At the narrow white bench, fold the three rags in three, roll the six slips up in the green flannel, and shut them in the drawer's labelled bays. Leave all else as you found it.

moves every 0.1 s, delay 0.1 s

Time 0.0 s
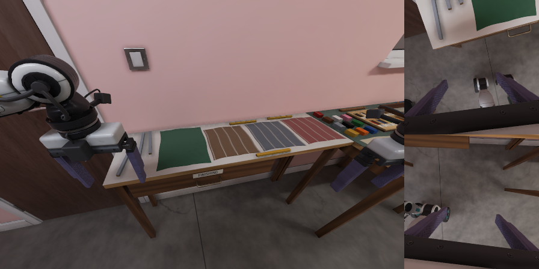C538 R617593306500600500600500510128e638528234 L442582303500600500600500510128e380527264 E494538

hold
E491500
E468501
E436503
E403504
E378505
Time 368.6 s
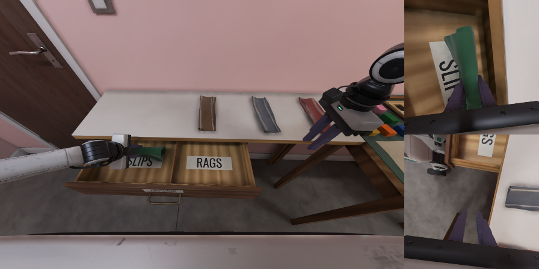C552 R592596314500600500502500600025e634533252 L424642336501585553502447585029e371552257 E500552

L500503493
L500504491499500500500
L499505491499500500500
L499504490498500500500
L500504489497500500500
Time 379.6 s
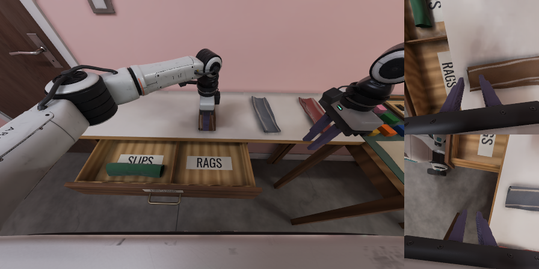C552 R592596314500600500502500600025e634533252 L505613350500600504503496600040e444541303 E500552

L500510502
L500509501501500500500
L500508500
L500507499
L500504500
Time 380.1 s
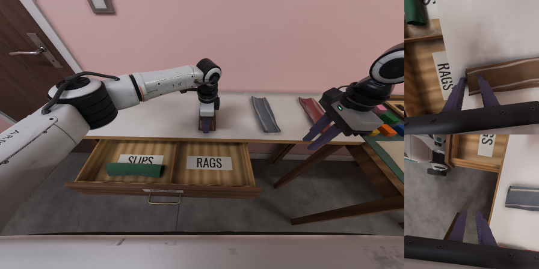C552 R592596314500600500502500600025e634533252 L505618350500600506503494600035e443543303 E500552

hold
R500500500
hold
L500501500499500500497
hold
L500501500500500500497
hold
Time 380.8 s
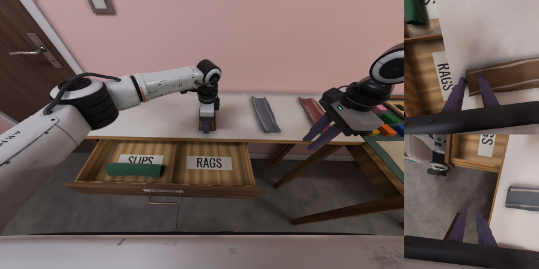C552 R592596314500600500502500600025e634533252 L505618350500600506503494600035e444543303 E500552

L500501500500500500497
hold
L500501499500500500497
L500501499500500500497
L500501500499500500497
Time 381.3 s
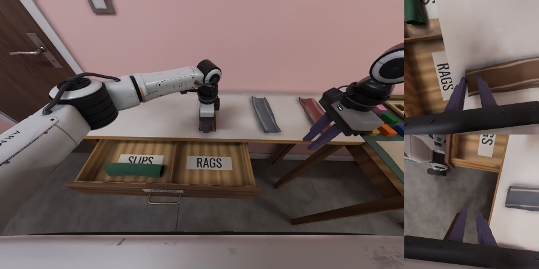C552 R592596314500600500502500600025e634533252 L505618350500600507503493600029e444543303 E500552

hold
L500501500500500500497
hold
L499502500500500500497
hold
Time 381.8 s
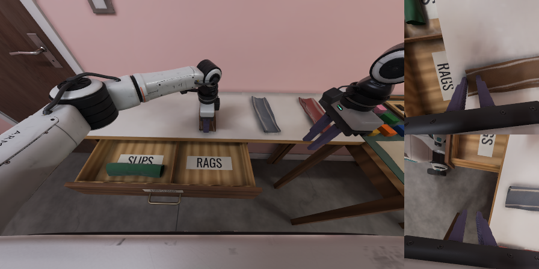C552 R592596314500600500502500600025e634533252 L505618350500600506503494600021e444543303 E500552

L500502500500500500497
hold
L499502500499500500497
hold
L500502500500500500497
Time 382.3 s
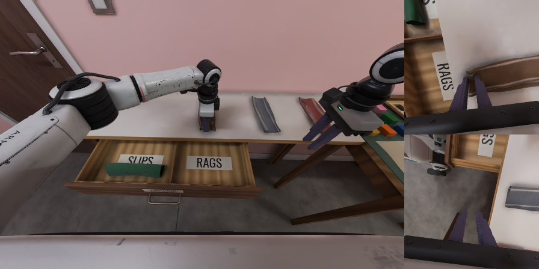C552 R592596314500600500502500600025e634533252 L505618350500600506503494600017e444543303 E500552

hold
L499502500500500500497
hold
L500502500499499500497
hold
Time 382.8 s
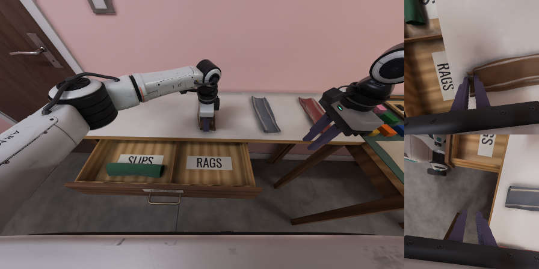C552 R592596314500600500502500600025e634533252 L505617350500600506503494600013e443543303 E500552

L500502500500500500497
hold
L499502500500500500497
hold
L500502500500500500497
